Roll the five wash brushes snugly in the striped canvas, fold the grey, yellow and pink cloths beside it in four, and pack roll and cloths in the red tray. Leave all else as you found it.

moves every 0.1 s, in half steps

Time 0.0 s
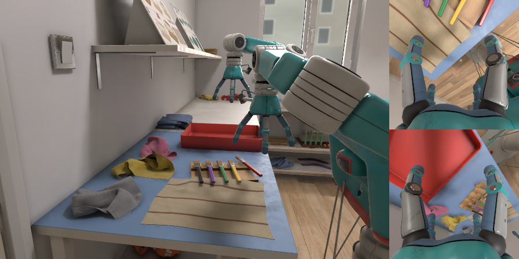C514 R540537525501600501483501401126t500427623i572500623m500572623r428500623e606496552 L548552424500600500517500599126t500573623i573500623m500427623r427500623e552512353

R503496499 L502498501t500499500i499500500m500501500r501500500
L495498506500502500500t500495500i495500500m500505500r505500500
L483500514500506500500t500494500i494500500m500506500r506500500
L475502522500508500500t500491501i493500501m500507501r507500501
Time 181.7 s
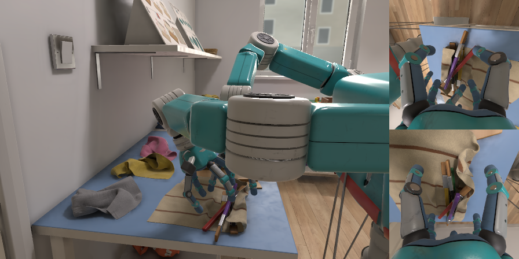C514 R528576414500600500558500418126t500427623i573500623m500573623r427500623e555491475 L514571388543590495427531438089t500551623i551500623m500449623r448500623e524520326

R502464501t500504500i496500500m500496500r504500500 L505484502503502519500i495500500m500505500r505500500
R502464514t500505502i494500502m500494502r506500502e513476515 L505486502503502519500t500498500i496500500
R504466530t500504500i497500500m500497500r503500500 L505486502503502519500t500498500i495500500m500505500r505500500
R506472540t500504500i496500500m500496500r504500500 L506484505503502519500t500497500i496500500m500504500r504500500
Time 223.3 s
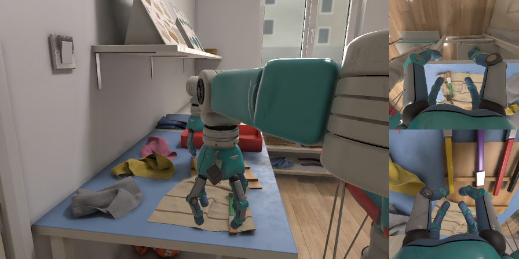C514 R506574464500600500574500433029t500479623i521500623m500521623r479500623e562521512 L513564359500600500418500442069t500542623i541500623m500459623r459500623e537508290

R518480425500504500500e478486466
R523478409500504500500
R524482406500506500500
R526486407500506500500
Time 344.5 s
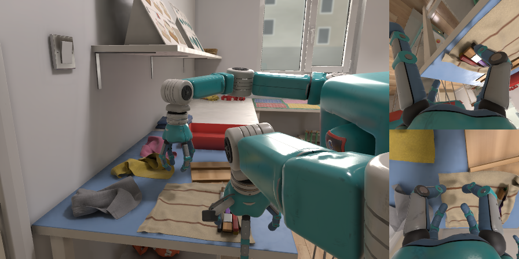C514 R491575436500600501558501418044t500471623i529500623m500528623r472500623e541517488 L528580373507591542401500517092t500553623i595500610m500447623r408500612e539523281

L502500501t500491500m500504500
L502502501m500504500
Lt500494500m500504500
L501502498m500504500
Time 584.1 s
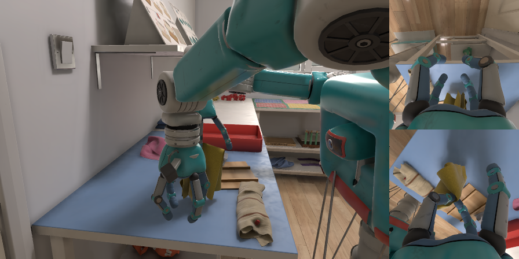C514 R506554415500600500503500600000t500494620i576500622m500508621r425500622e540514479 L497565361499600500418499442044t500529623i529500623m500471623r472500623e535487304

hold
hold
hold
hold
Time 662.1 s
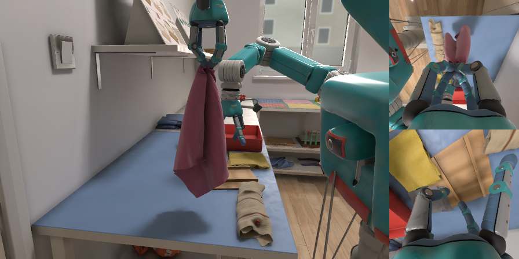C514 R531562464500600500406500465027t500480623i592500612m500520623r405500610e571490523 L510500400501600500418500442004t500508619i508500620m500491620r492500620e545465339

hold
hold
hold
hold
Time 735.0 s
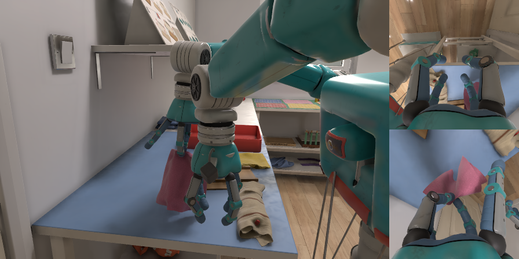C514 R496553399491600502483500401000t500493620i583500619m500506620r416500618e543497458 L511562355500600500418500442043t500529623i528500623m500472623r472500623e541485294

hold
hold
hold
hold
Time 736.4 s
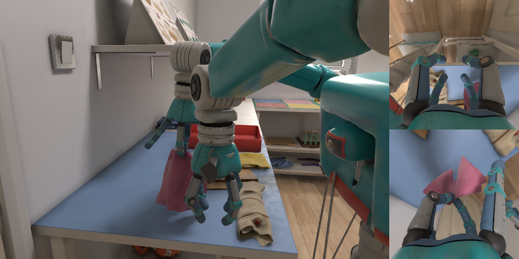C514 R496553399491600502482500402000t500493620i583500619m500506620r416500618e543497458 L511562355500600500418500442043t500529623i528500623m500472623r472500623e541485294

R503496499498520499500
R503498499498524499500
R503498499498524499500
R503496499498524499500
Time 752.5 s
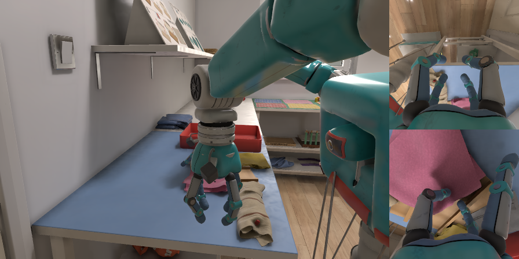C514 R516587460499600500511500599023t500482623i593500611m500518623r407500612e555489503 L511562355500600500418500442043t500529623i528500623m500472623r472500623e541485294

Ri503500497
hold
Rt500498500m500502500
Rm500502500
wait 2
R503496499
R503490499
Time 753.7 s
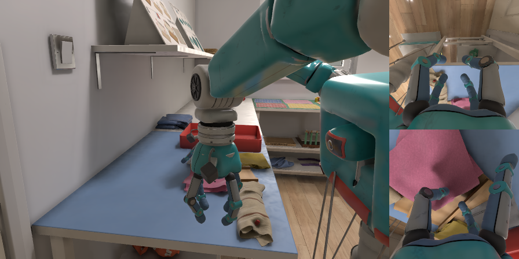C514 R516583460499600500511500599030t500479623i592500612m500521623r408500612e556487504 L511562355500600500418500442043t500529623i528500623m500472623r472500623e541485294

R502478501
R501478498
R502476496500498500500
R505460489500486500500e509480495
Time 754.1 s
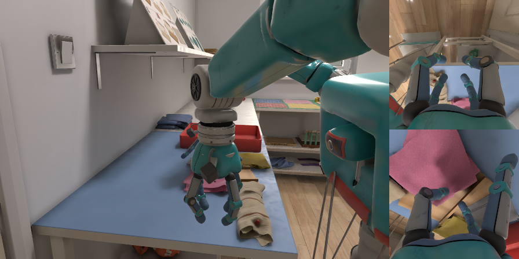C514 R516579460499600500510500599030t500479623i592500612m500521623r408500612e558485504 L511562355500600500418500442043t500529623i528500623m500472623r472500623e541485294

R508446477500474500500
R514444463500468500500
R521454452500468500500
R525462448500468500500
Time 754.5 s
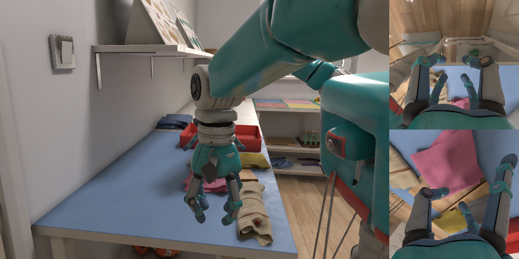C514 R519569452499600500489500599030t500479623i592500612m500521623r408500612e560480502 L511562355500600500418500442043t500529623i528500623m500472623r472500623e541485294

R527468444500468500500
R530474441502468501500
R531480439502468501500
R529484439500468500500
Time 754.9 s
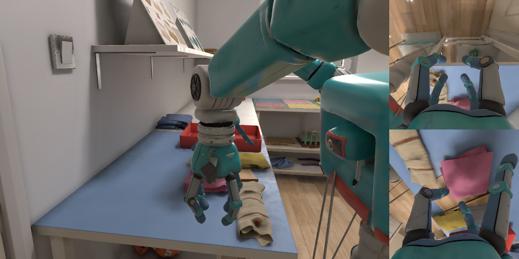C514 R525564440499600501466499594030t500479623i592500612m500521623r408500612e558477496 L511562355500600500418500442043t500529623i528500623m500472623r472500623e541485294

R531486439500468500500e491490461
R532488438500468500500e491490457
R530490441500472500500e489494460
R518492464500482500500e493498477
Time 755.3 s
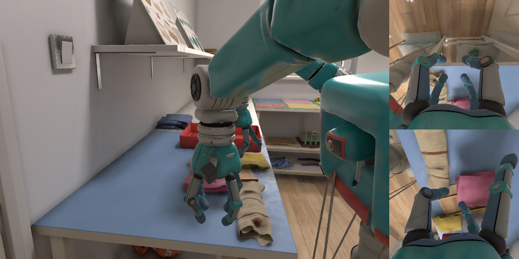C514 R531562427499600501445499584030t500479623i592500612m500521623r408500612e556475487 L511562355500600500418500442043t500529623i528500623m500472623r472500623e541485294

Re497500492
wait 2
R502498501t500499500i502500498m500501500r498500498
Rt500492503i499500501m500508503r501500501
Rt500476505i492500505m500524505r508500505
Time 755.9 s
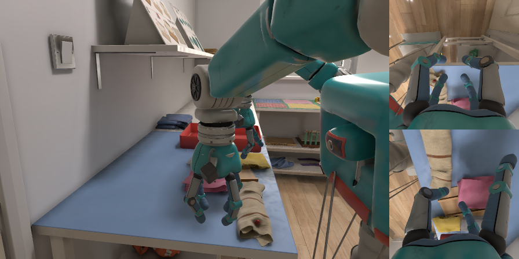C514 R532561426499600500443499582033t500477624i591500613m500523624r408500613e556475487 L511562355500600500418500442043t500529623i528500623m500472623r472500623e541485294

Rt500461503i486500509m500540503r514500509
Rt500460498i483500509m500543497r517500509
Rt500469495m500532495
hold
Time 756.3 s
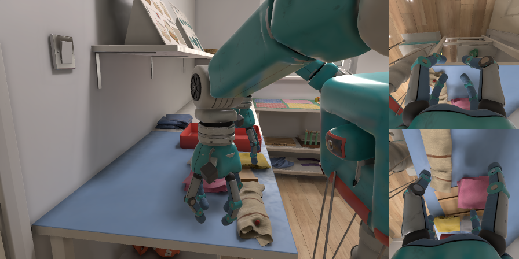C514 R532561426499600500443499582118t500434625i576500622m500565626r424500622e556475487 L511562355500600500418500442043t500529623i528500623m500472623r472500623e541485294

Rt500493497
Rt500498499
R502498496t500501500i498500501m500499500r502500501
R506502481t500506502i492500503m500493502r508500503
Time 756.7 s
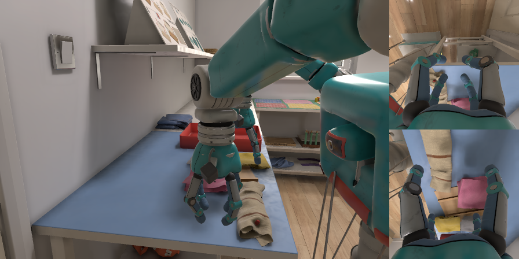C514 R532561426499600500443499582126t500427623i573500623m500572624r427500623e556475486 L511562355500600500418500442043t500529623i528500623m500472623r472500623e541485294

R513506466t500504500i496500500m500497499r504500500
R514508458500502500500t500505501i493500502m500494502r508500502
R514510458t500511503i483500504m500483504r517500504
R513514460498502499500t500501500i501500500m500500499r499500500
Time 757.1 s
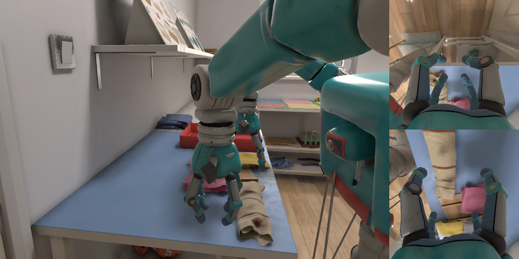C514 R534564418499600501443499582117t500434625i564500625m500565625r436500625e554476479 L511562355500600500418500442043t500529623i528500623m500472623r472500623e541485294

R513518462t500505501i491500501m500491501r508500501
R512522464t500496497i507500496m500508496r493500496
R513524466500502500500t500501498i504500497m500502497r497500497
R513530471i503500497r497500497e491510461
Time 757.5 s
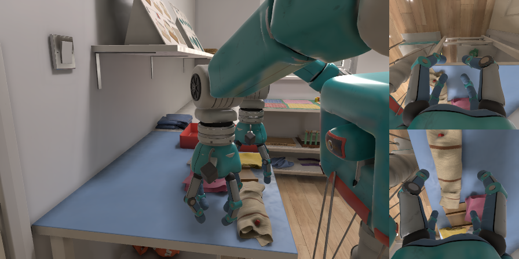C514 R537569410500600500444500583114t500436624i563500625m500563624r437500624e551478471 L511562355500600500418500442043t500529623i528500623m500472623r472500623e541485294

R511534474t500505500i496500500m500495500r505500500e490514463
R508536482t500515501i480500502m500481502r519500502e489518471
R506536487500502500500t500503500i498500500m500497500r502500500e488520477
R503524493t500508501i489500501m500488501r511500501e493514486
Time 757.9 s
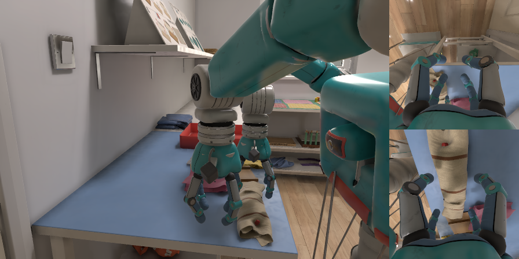C514 R538577406500600500445500584093t500446624i553500625m500552625r447500625e549482465 L511562355500600500418500442043t500529623i528500623m500472623r472500623e541485294

Rt500493499i508500498m500508498r492500498e498506495
hold
Rt500494499
hold
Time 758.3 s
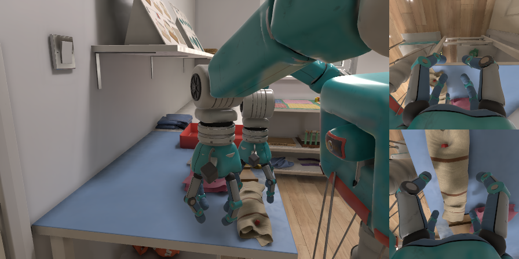C514 R538578405500600500445500584105t500440623i559500624m500558623r441500623e549482464 L511562355500600500418500442043t500529623i528500623m500472623r472500623e541485294

hold
hold
R502504501500498500500t500499500i501500500m500502500r499500500
R504510502500494500500t500498500i502500500
R504514502500492500500r499500500
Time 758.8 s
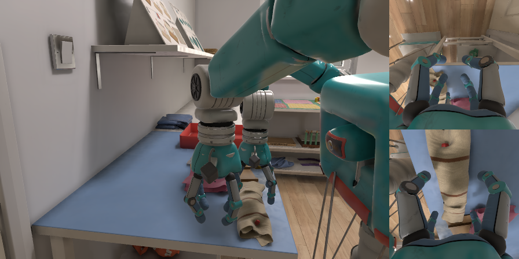C514 R539579405500600500444500583109t500439623i561500623m500561623r439500623e548483464 L511562355500600500418500442043t500529623i528500623m500472623r472500623e541485294

R504514502500494500500m500502500r498500500
R504514502500494500500
R502514501500494500500r499500500
R502516501
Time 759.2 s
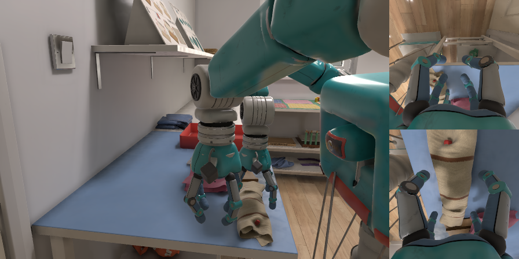C514 R539583406500600500440500580112t500438623i562500623m500562623r437500623e547485464 L511562355500600500418500442043t500529623i528500623m500472623r472500623e541485294

R502516501
R502518501
R500520500
R501520498
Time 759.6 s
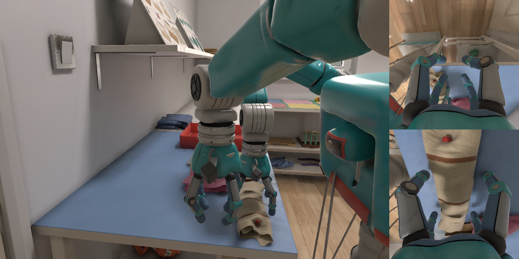C514 R539587406500600500440500580112t500438623i562500623m500563623r437500623e546488462 L511562355500600500418500442043t500529623i528500623m500472623r472500623e541485294

R503516499
R502508501
hold
hold
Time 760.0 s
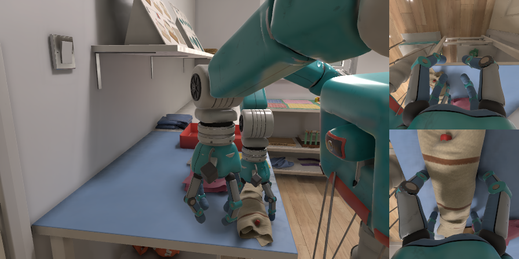C514 R539590406500600500440500580112t500438623i562500623m500563623r437500623e545489462 L511562355500600500418500442043t500529623i528500623m500472623r472500623e541485294

hold
R500498500t500505500i495500500m500494500r505500500
R498500499t500510500i491500500m500490500r509500500
Rt500503501i496500501m500495501r504500501
Rt500506500i491500501m500491501r509500501
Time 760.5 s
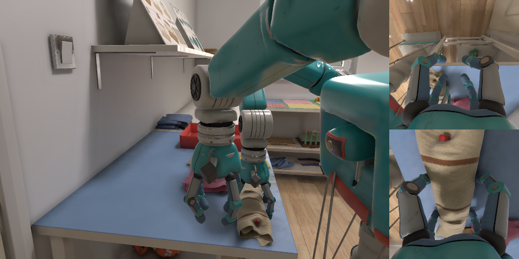C514 R539590406500600500440500580099t500444624i556500624m500556623r443500623e545490462 L511562355500600500418500442043t500529623i528500623m500472623r472500623e541485294

Rt500499500i496500500m500496500r505500500
Rt500501499i497500499r503500499
Rt500501499i499500499r501500499
Rt500504500
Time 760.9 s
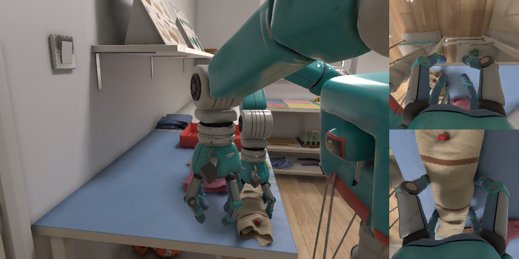C514 R539590406500600500440500580093t500446623i552500623m500552623r448500623e545490462 L511562355500600500418500442043t500529623i528500623m500472623r472500623e541485294

Ri494500500m500494500r507500500
Rt500508501i487500500m500486500r514500500
Rt500510500i483500499m500482499r518500499
Rt500510499i485500498m500484498r516500498
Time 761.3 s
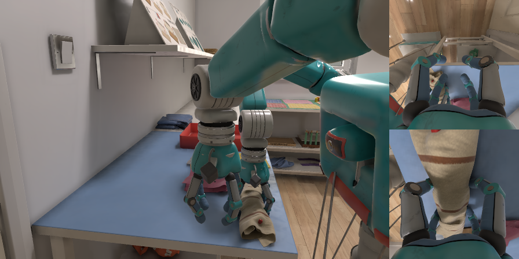C514 R539590406500600500440500580074t500455624i540500623m500542623r459500623e545490462 L511562355500600500418500442043t500529623i528500623m500472623r472500623e541485294

Rt500510499i486500498m500484498r515500498
Rt500511498i487500498m500483497r516500497
Rt500508499i491500499m500485498r514500498
Rt500508499i492500499m500485497r514500498
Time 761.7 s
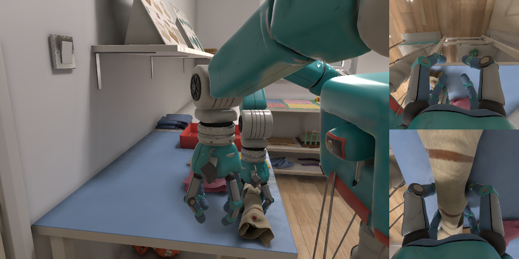C514 R539590406500600500440500580052t500465622i528500621m500530622r470500621e545490462 L511562355500600500418500442043t500529623i528500623m500472623r472500623e541485294

Rt500507499i492500498m500489497r510500498
Rt500507499i492500499m500490498r510500499
Rt500508498i490500497m500489497r511500497
Rt500507499i491500498m500489497r511500497
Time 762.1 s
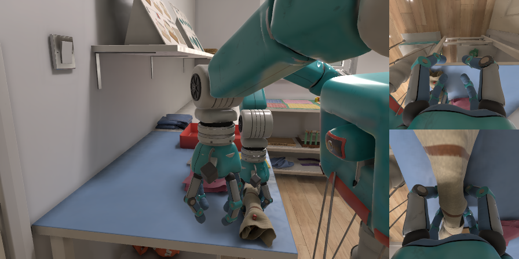C514 R539590406500600500440500580038t500473621i521500620m500525621r476500621e545490462 L511562355500600500418500442043t500529623i528500623m500472623r472500623e541485294

Rt500506499i492500498m500488497r512500497
Rt500505499i493500498m500487496
Rt500505499i494500498m500487496r514500496
Ri493500498m500486495r515500495
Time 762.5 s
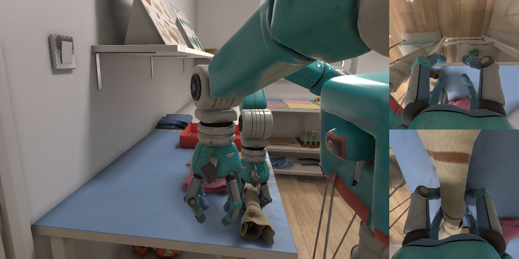C514 R539590406500600500440500580032t500478620i517500619m500523622r475500622e545490462 L511562355500600500418500442043t500529623i528500623m500472623r472500623e541485294

Rt500504499
Rm500486495r516500495
Rt500499501i500500501m500492498r509500498
Rt500499501
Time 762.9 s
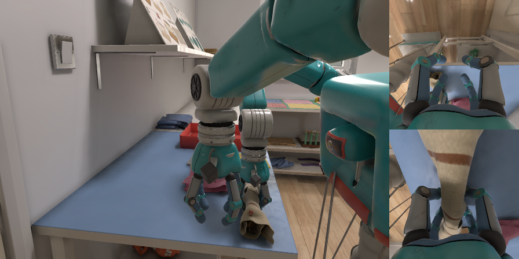C514 R539590406500600500440500580032t500478621i517500620m500523622r475500622e545490462 L511562355500600500418500442043t500529623i528500623m500472623r472500623e541485294

Rt500500501r510500498
hold
Ri498500499
Rt500502499m500491497r510500497
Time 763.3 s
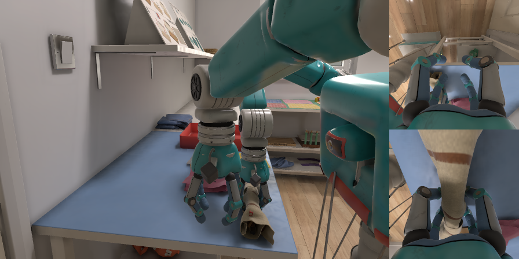C514 R539590406500600500440500580033t500477622i517500621m500523622r476500623e545490462 L511562355500600500418500442043t500529623i528500623m500472623r472500623e541485294

Ri497500499r510500497
hold
R503500499t500501500
R503496499
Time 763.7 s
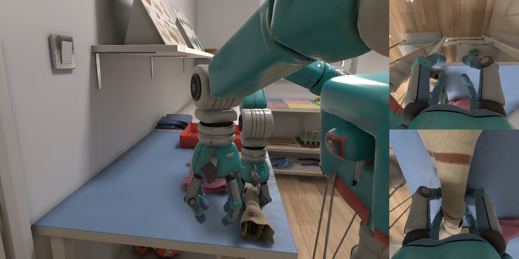C514 R539590406500600500440500580032t500478621i517500621m500523622r476500623e545490462 L511562355500600500418500442043t500529623i528500623m500472623r472500623e541485294

R503490499
R502486501r510500497e505486502
R500484500t500503499i496500499m500490497r511500497
R500482500t500504499i495500498m500489497r512500496
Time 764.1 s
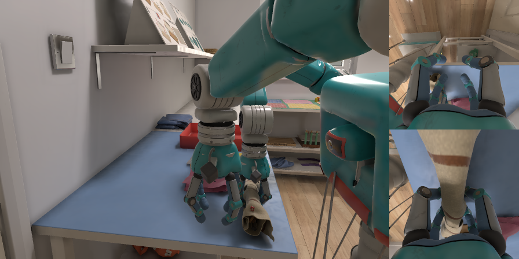C514 R539587406500600500440500580031t500478622i517500621m500522622r478500623e546488462 L511562355500600500418500442043t500529623i528500623m500472623r472500623e541485294

R503482499t500501500i499500500m500493499r508500498
R503482499t500501500i498500500m500492498r508500497
R503482499t500502499i496500499m500490496r510500496
R502482501t500504499i494500498m500488496r512500496
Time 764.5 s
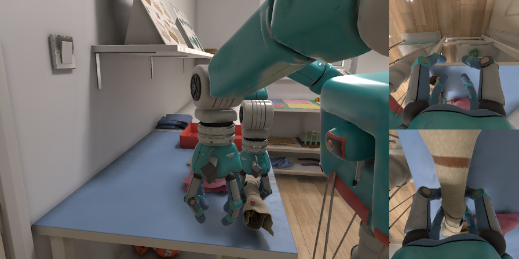C514 R539584406500600500440500580030t500478622i517500622m500522623r478500623e547486463 L511562355500600500418500442043t500529623i528500623m500472623r472500623e541485294

R502484501t500505499i493500497m500487495r514500495
R500488500t500506498i492500496m500485494r515500494
Rt500507497i490500495m500483492r517500492
Rt500507497i489500495m500482492r518500492
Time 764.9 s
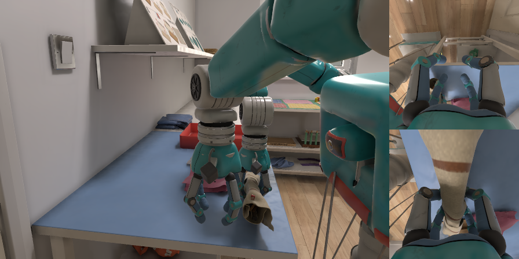C514 R539583406500600500440500580028t500480621i515500621m500521623r478500624e547485464 L511562355500600500418500442043t500529623i528500623m500472623r472500623e541485294

hold
hold
hold
hold
hold
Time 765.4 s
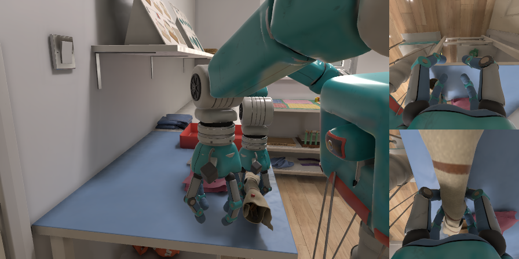C514 R539583406500600500440500580027t500480621i515500620m500521623r478500624e547485464 L511562355500600500418500442043t500529623i528500623m500472623r472500623e541485294

hold
hold
hold
hold
R502490501502498501500
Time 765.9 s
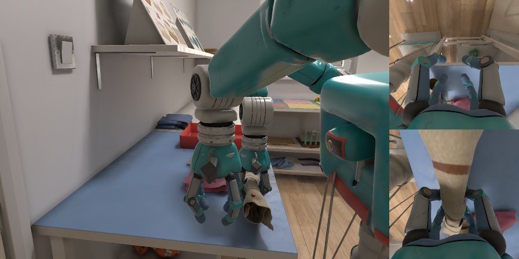C514 R539583406500600500440500580027t500481621i515500620m500521623r478500624e547485464 L511562355500600500418500442043t500529623i528500623m500472623r472500623e541485294

R502484501504498500500
R502480501507500499500
R499480502507500499500
R499480502507500499500
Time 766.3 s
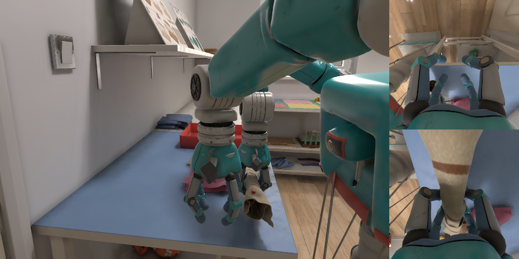C514 R538579406501600505439497579027t500481621i514500620m500521623r478500624e548484463 L511562355500600500418500442043t500529623i528500623m500472623r472500623e541485294

R499480502507500499500
R502480501507500499500
R502480501507500499500
R499482502507500499500
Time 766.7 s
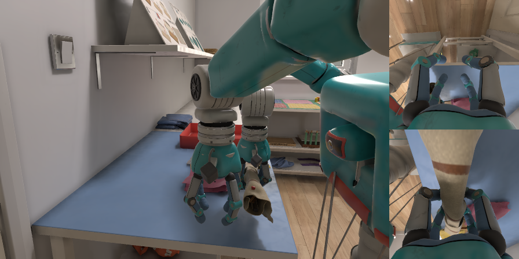C514 R538576407502599510439493579027t500481621i514500620m500521623r478500624e549482462 L511562355500600500418500442043t500529623i528500623m500472623r472500623e541485294

R499482502509500500500
R500480500509500500500
R502480501507500499500
R501480503507500499500
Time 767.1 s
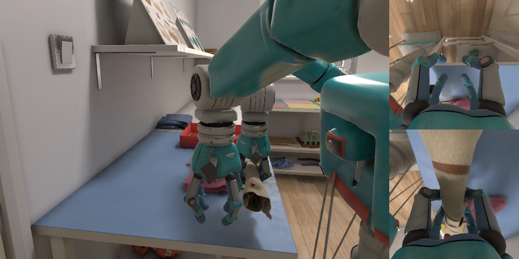C514 R538572407503599516439489578027t500481621i514500620m500521623r478500624e550481460 L511562355500600500418500442043t500529623i528500623m500472623r472500623e541485294

R499480502507500499500
R500482500507500499500
R502484501507500499500
R502488501t500506498
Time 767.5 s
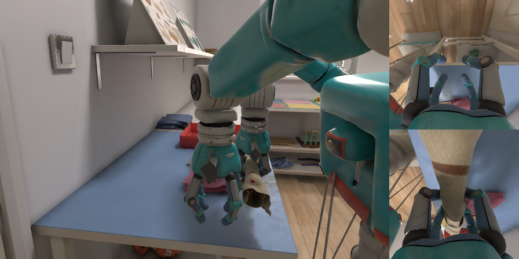C514 R538569408504598521439485578026t500481621i514500620m500520623r479500624e551480458 L511562355500600500418500442043t500529623i528500623m500472623r472500623e541485294

hold
hold
Rr518500492
R502496501
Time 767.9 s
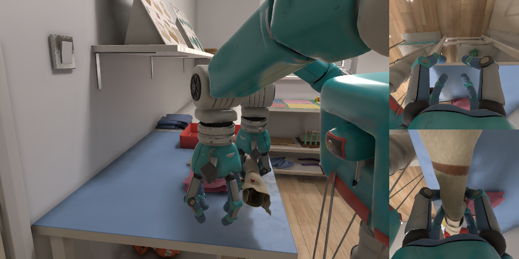C514 R538569408504598521439485578026t500481621i514500620m500520623r479500624e551480458 L511562355500600500418500442043t500529623i528500623m500472623r472500623e541485294

hold
hold
hold
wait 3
R496484518503502499500
